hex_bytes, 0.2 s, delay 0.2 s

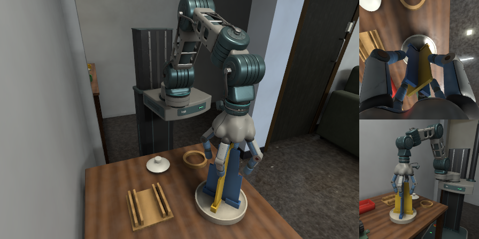R 146 366 448, 0 100 0, 84 0 -54, 93, tips 0 -56 157, 42 0 161, 0 56 157, -44 0 160. Base. Camera 535, 1 46 89, 100 -3 0

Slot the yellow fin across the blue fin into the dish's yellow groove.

7FB8017448008008004F48007898008AE8007E780087580074E8007E8800800800
